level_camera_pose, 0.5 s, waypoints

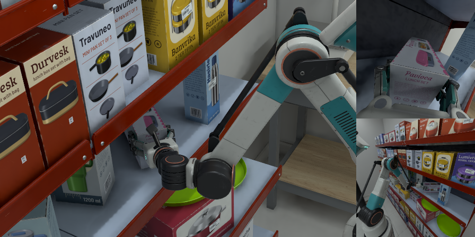R -142 934 1309, -32 20 93, 94 0 33, 87. Camera 1021, -3 56 83, 100 6 0
R465734577468520593594500533087

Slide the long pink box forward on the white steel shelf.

R466733572497520598600500503079
